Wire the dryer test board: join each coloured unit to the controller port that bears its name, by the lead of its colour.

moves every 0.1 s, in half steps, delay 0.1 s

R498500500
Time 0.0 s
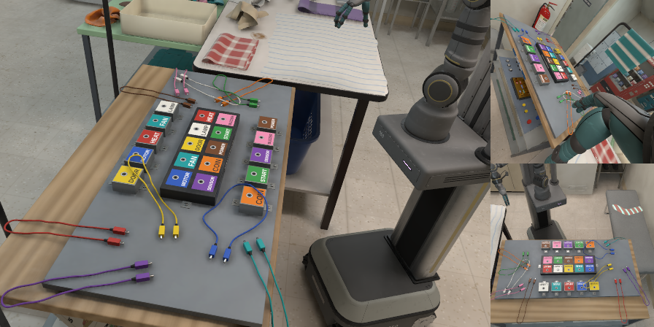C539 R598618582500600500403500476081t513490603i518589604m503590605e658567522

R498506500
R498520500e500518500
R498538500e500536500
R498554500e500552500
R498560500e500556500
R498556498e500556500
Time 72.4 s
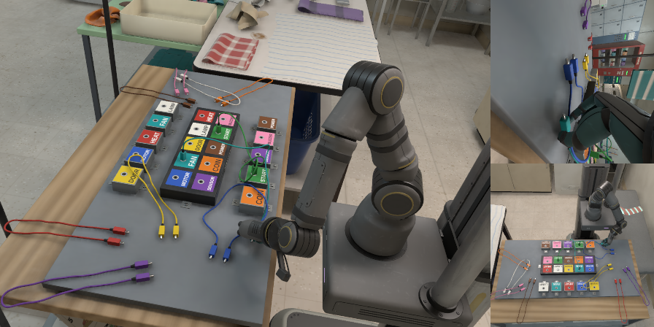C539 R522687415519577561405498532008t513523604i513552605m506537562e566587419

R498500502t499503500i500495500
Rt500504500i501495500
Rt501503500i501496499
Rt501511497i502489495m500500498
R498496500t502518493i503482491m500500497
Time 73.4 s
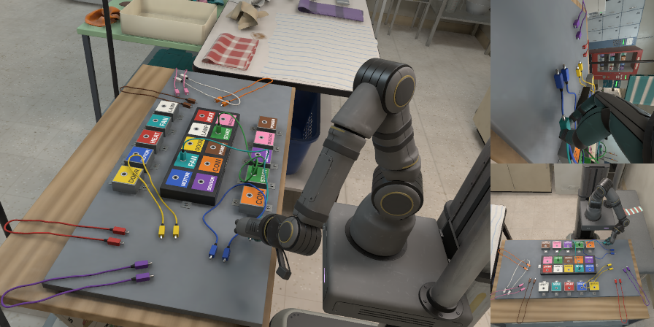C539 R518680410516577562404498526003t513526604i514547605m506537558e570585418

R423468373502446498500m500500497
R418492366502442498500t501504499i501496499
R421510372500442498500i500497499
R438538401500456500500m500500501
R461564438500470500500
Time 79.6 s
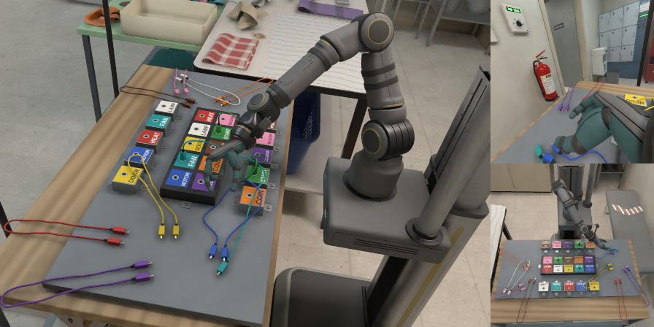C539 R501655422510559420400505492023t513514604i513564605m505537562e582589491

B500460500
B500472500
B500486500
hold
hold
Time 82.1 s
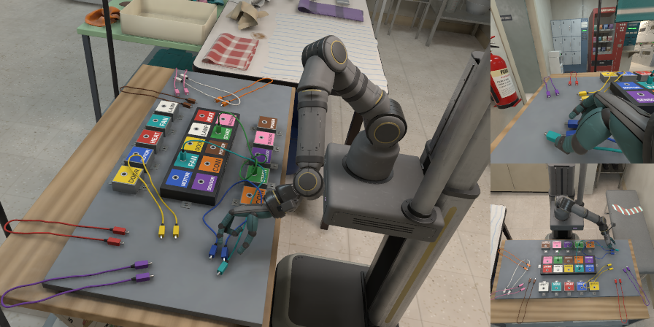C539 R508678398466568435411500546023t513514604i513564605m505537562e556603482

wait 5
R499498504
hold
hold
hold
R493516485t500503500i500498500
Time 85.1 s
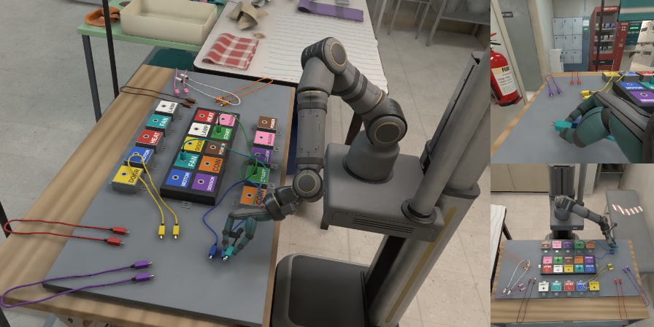C539 R509675397468570436411501545002t513528604i515548606m505537557e556604480

R570392587519496491500t502516494i502483492e648404568
R563412582519496491500t502519493i503481491m500500498e628436569
R561424581521494490500t503522491i504479489m500501498e585476591
R561420591525494490500t503524490i503477488e544516624
R561410607528492487500t504526488i504476487e522546646
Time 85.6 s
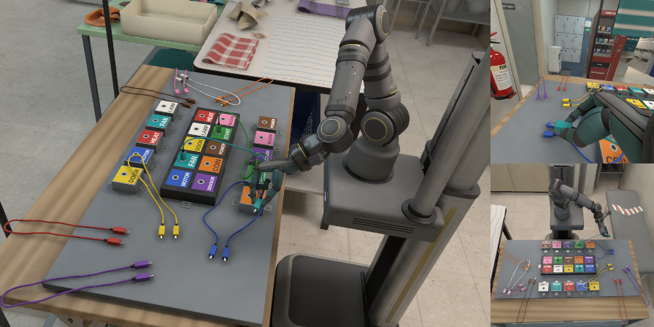C539 R522655413474579444410501543002t513528604i514547605m505537554e581587496

R562402623532492486500m500500499
R558408636536490486500
R552418647540490483500
R537438656546488482500
R518458663551488479500
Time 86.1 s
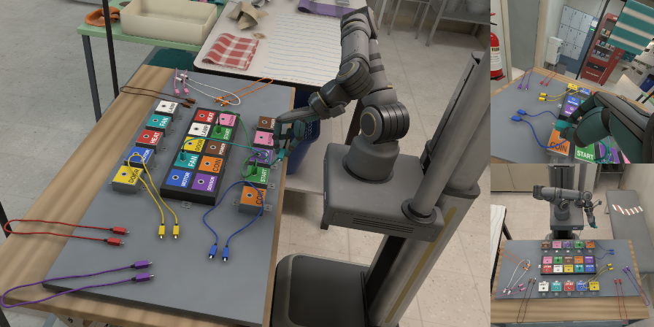C539 R534638439485592463407500537002t513528604i513547605m505538553e585598523

R492478666555486478500e539548558
R468490664557486478500
R447496651555486480500
R435498629550488483500
R434498601541492489500
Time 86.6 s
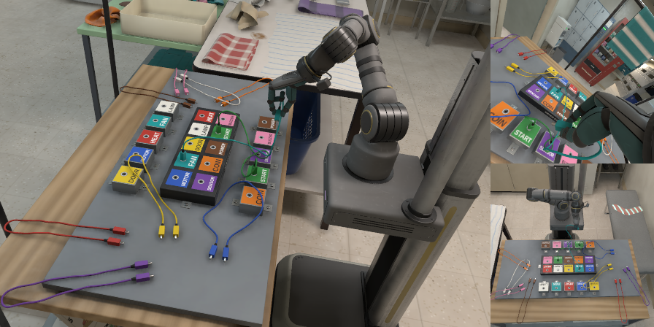C539 R531635472500600498404500528002t513528604i513547605m505538553e592607535

R444500573529494493500
R457500546519496495500
R476500525
Rt504518493i503483492
R497500505502500502500t503511496i502490496
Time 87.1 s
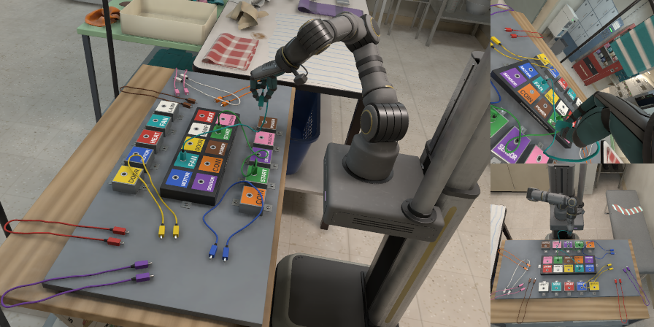C539 R522635484505599515403501525002t513528604i514547605m505538553e591607534

Ri501489496
Rt502511497
hold
hold
hold
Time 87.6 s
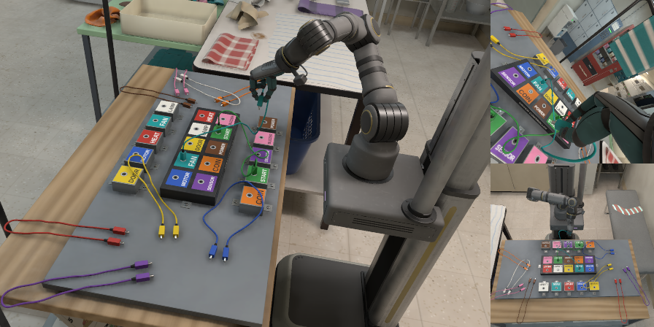C539 R522635484504599516403500525003t514528604i514548605m505538552e592607534

R476500504504498497500
R453500508510496496500
R421500514517492495500
R401500517524490496500
R398500518526488496500t501514495i502486494
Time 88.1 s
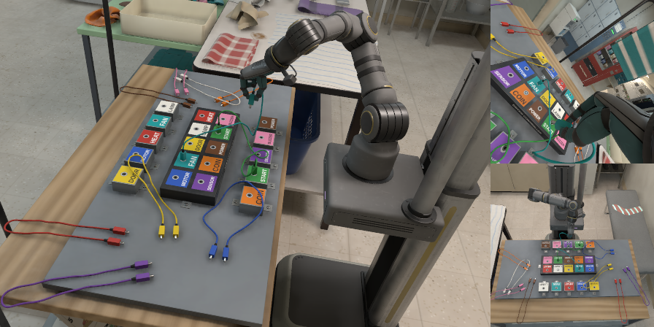C539 R514635486506597522402501522003t514528605i514548605m505538552e588605532

R405500517524490496500t502517494i503483493
R425500515520492497500t502519492i504481491
R445498512514494500500t502522491i503479490
R469498507t503524490i503476488
R484498503504496501500t501517494i503483493
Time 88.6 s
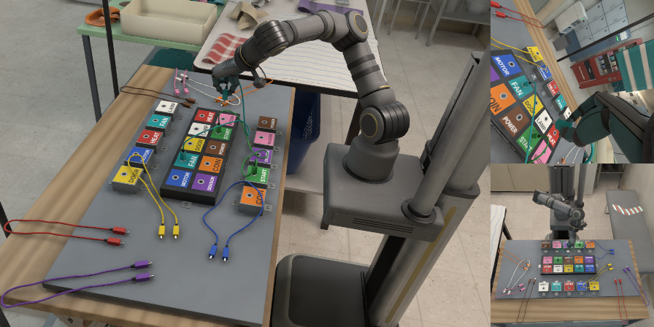C539 R498635489507593535401501517002t514528604i513548605m505538552e579602524

Rt501511496i502489496
hold
hold
hold
hold
hold
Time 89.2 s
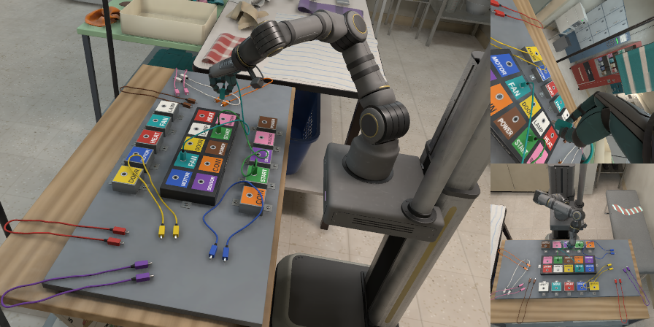C539 R497635489506593537401500515003t514528604i514548605m505538552e578602523

R500502500
hold
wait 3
B500496500
B500484500
B500469500
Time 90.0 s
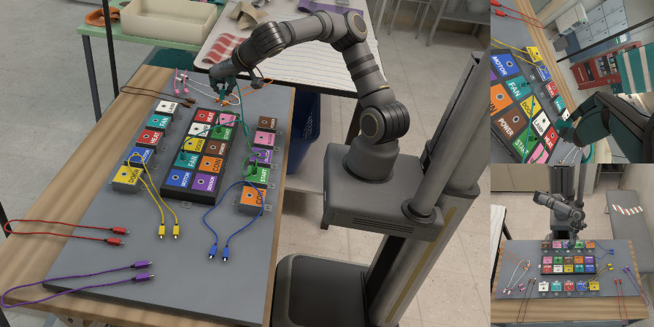C539 R497635489506593537401500515003t514528604i514548605m505538552e578602523

B501462500
Rt500511497 B501466500
B501480500
hold
hold
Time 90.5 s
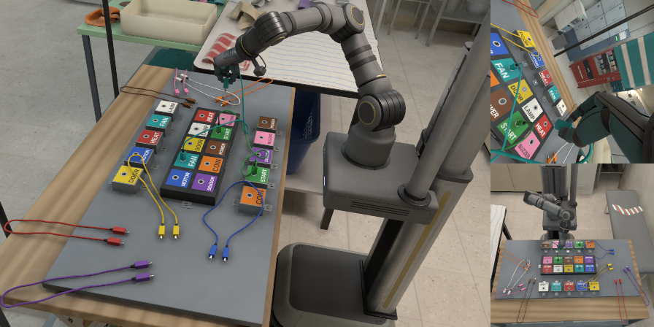C539 R499635505506593536401501515003t514527604i514548605m505538552e580602538

hold
hold
hold
hold
R472500505508496499500
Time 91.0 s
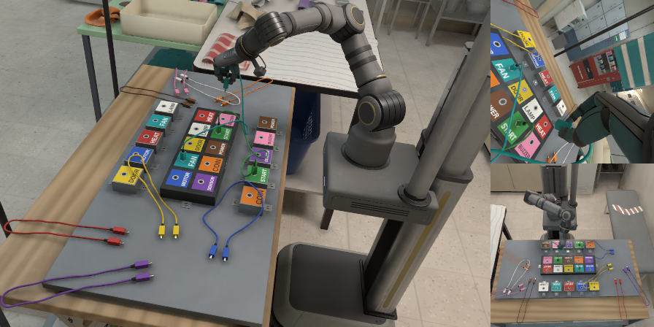C539 R499635504506593537401500515003t514527604i514548605m505538552e580602538

R441500510516492497500
R400500518528488497500
R370502525536484496500t500513496i502487495
R353502530540482497500t500516494i503484493
R345502531544480498500t500518493i503482492e403548420
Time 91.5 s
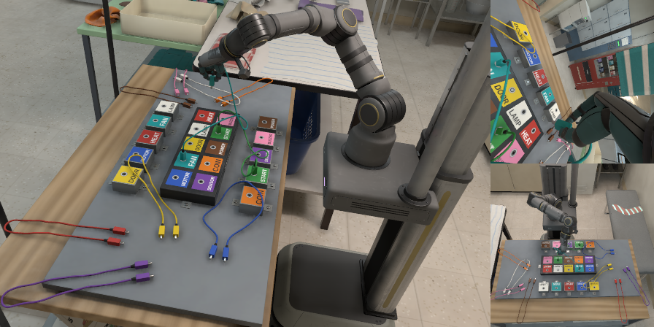C539 R486635507506588548400501510003t514528604i514548605m505538552e571602532

R343504533545480500500t501521492i503480490e404562413
R349512532545480502500t503522491i501477488
R367544531541482501500t506524489i503475486
R393582527535486502500t506525489i504476487
R430620518523490502500
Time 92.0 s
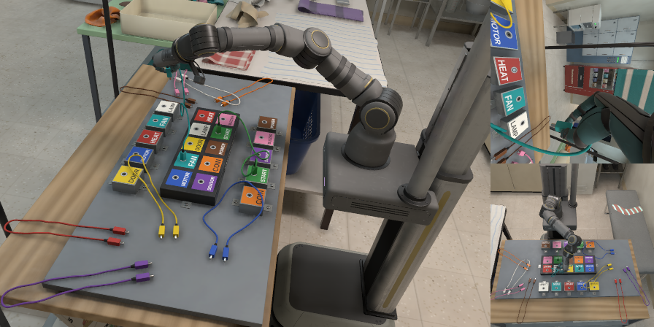C539 R456637513499571571400501498002t511528604i514547605m505538552e553614514

R461640511
R485640507
R497624505
R500596502
R502570500t505522490i504478489
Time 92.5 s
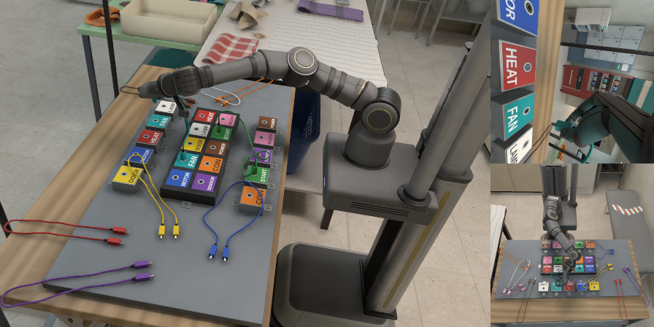C539 R446662516496563578400501494002t512528604i514548605m505538552e547626512

R502542500t504516494i502485493
Rt504511497i502489496
R500506502i502489496
Rt501511497
hold
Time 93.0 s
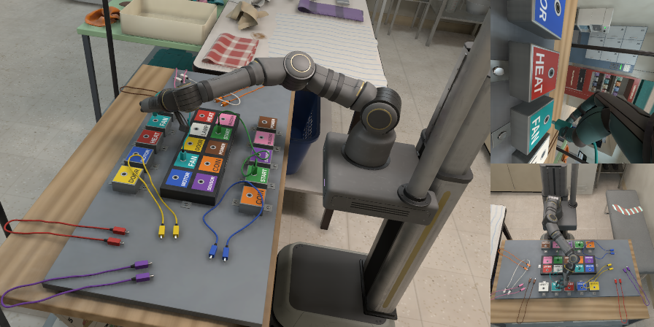C539 R447671516495563577400501493003t515528605i514548605m505538552e547629513

hold
hold
hold
Re501506506
R502498502
hold
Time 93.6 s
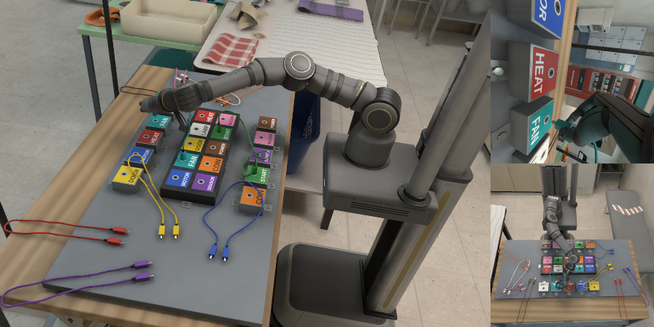C539 R446671516495563577400501493003t515528605i513548605m505538552e547629513

hold
R500498502
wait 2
R498502502493500497500
R499508504488500492500
R499510504488500492500
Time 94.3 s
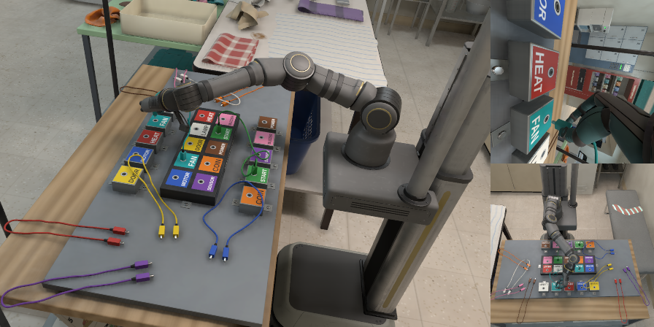C539 R446671516496564577400501493003t515528605i513548605m505538552e547629514

R498512502
R500510502t500512496
R500510502498500500500
R500510502
R500508502
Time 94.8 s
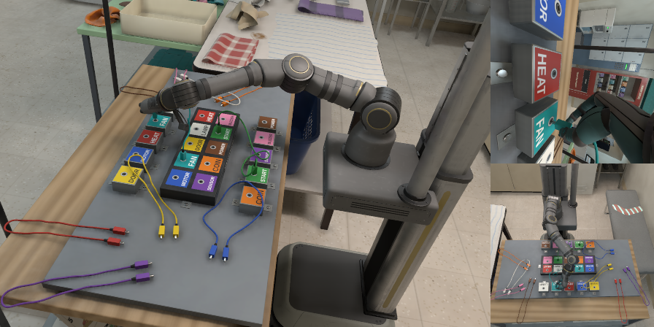C539 R446673516498568574400504493003t514528604i513548605m505538552e546631514

R500506500
hold
Rt501514495i502485494
Rt502516494i503483493
Rt502519493i504481491
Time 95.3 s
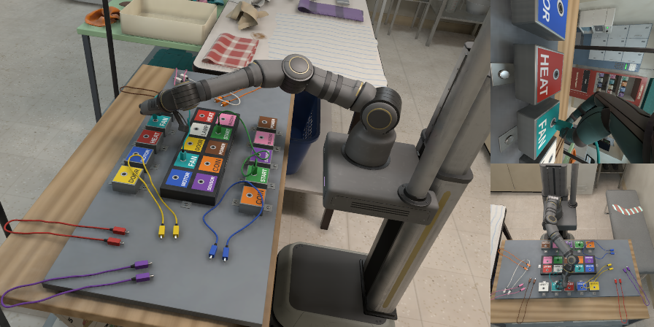C539 R446674516498568573400504493002t513528604i513548605m505538552e546631514

Rt503521491i505478489
R502506502t504528486i506472484
R505512503t504529486i506472484
R507516503500498500500i506471483
R507518503500494500500
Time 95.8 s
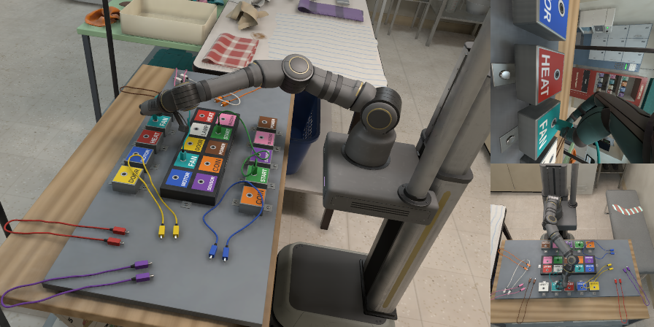C539 R446675516498568573400504493001t513529604i513548605m505538552e546631514

R506518501500488498500
R507518503500480498500
R507516505500472498500
R509516505500464498500
R509518505500462498500
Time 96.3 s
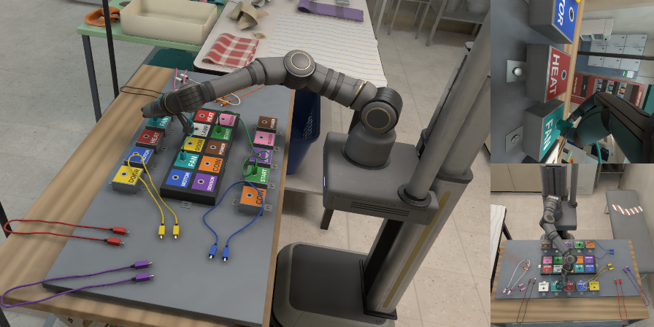C539 R447676516490567573401503484001t513529604i513548605m505538552e548630519

R509520505500460498500
R507516505500466498500
R503506504
R499500504
hold
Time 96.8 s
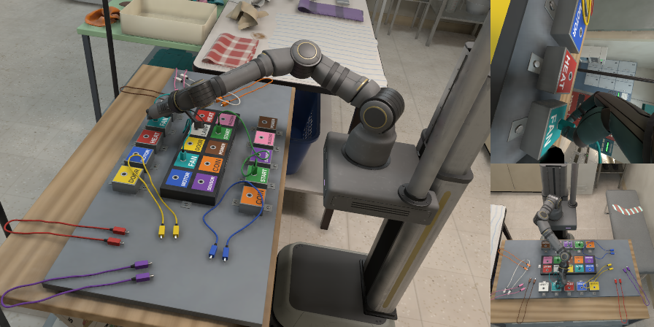C539 R447677516473567569408503461000t512531603i513550606m505538552e553626528

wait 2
R498500502t502521491i504476489
R498498502t500508497i501491497
Rt500499500i499500500
R498496502t500499500i500501500
R502490498t500499500i500502500e501504504
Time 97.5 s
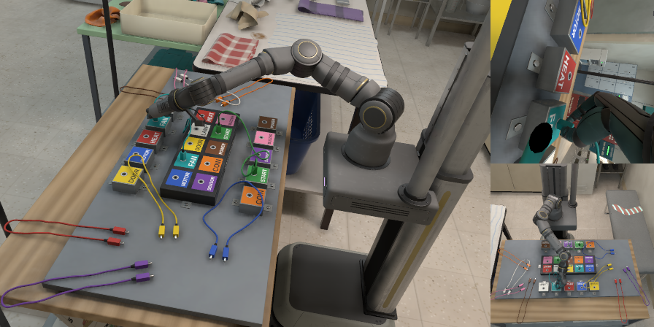C539 R447676516473568569409504460003t513529604i513550606m505538552e553626528

R505482491t500499500i500502500e502498502
R510466476t499495500i499506500m500500501
R514450465t499492500m500500502
R519440456t500494500i500504499m500500505
R519440456m500499507
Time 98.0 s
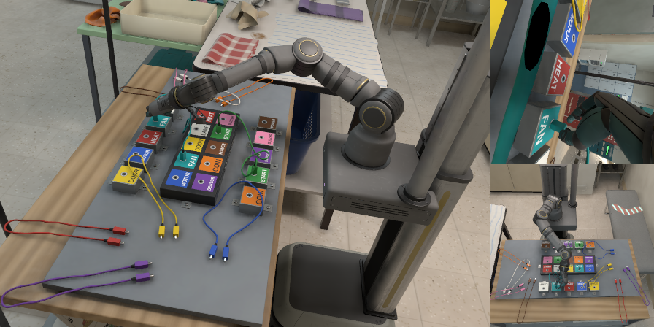C539 R448672514473567569409504460011t513524604i513556606m505538553e554624528

R513458469
R507476483m500501503
Rm500500502
Rm500500502
hold
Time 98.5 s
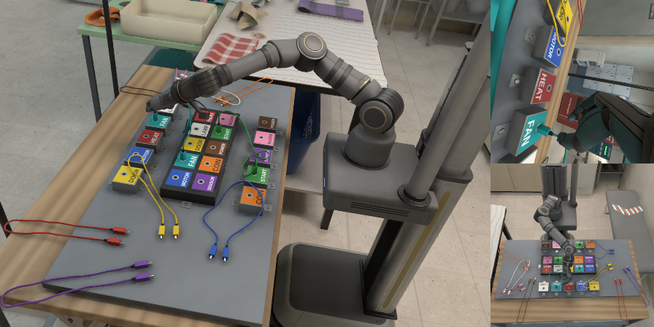C539 R451664508473567569409504460015t513520604i513558605m505537560e555620526

R500500502
Rm500500501
hold
R500502502
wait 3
R497472505498500500500t500496500i500504500
R490442510497500507500t500494500i500506500
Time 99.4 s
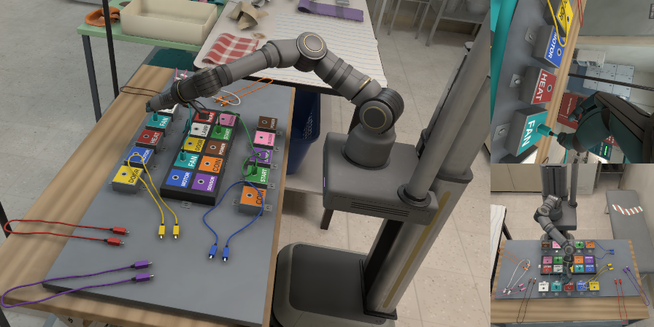C539 R451664508473567569409504460014t513520604i513558605m505537562e555620526

R466412528492502524500e507488505
R442398549487504543500e506498511
R420396567482502558500
R412400576479494567500
R411408574479482567500
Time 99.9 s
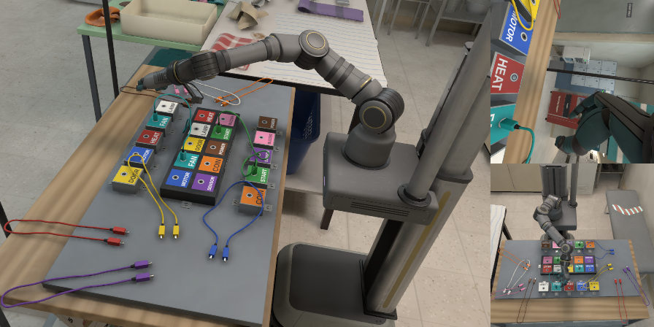C539 R442649514462566565409485462023t513515604i513564605m505537562e556619527

R421418569478470563500
R438436562480458550500
R459454556484450537500
R486466561487456520500
R508468568491466508500e514454487
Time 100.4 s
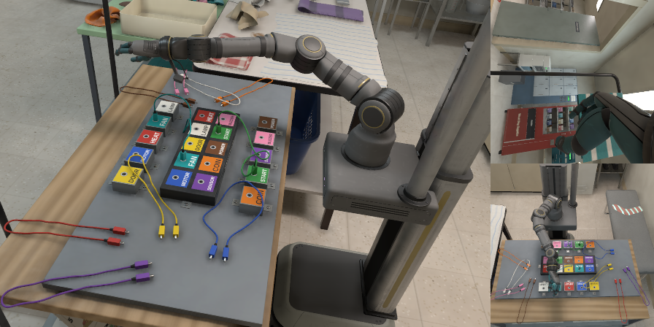C539 R426634526428553544431447451023t513515604i513564605m505537562e556624531

R523478563493478493500e512442474
R529500552495484481500e506450466
R533536539496488466500
R536564532496488456500
R544592541497492446500
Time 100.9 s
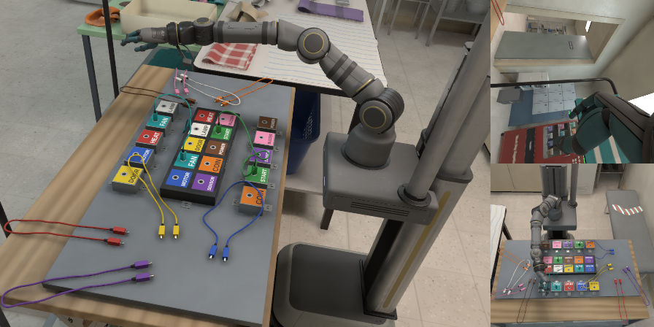C539 R429632536423558528438447442023t513515604i513564605m505537562e558615527

R550608554494496440500
R562608574493506438500
R571598593494514442500
R579586604497524446500
R584578611497528450500
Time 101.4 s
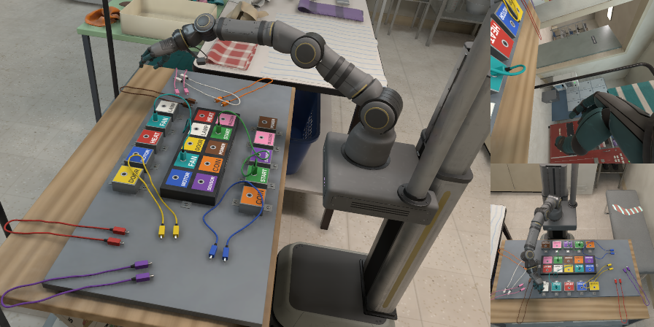C539 R440653548451584524423471443023t513515604i513564605m505537562e555618525

R589574612500534453500
R588572608501534457500
R579570592504532467500
R567568569504526475500
R545562537
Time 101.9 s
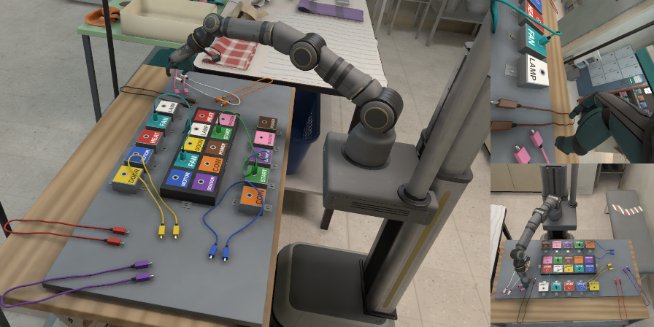C539 R458668570485594530408498461023t513515604i513564605m505537562e556621529

R526550512
R512532498
R503516495
hold
hold
